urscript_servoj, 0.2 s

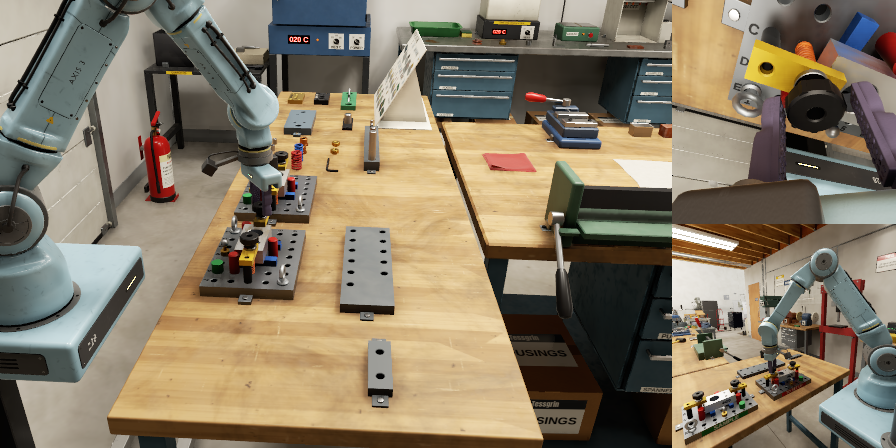R joints -33 29 6 116 -16 42 -2, 410 277 92, 0 0 -100, 57 -82 0, 41. Torso joints 569. Base. Camera 617 -812 600, -4 89 -45, 100 5 2
servoj([-0.5825, 0.5010, 0.1101, 2.0239, -0.2740, 0.7251, -0.0412])
rq_move(111)
set_torso([0.569])
set_base([0.000, 0.000, 0.0000])

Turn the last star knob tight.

servoj([-0.4719, 0.4936, 0.2486, 2.0575, -0.3876, 0.7163, -0.4448])
set_base([0.000, 0.000, -0.0002])
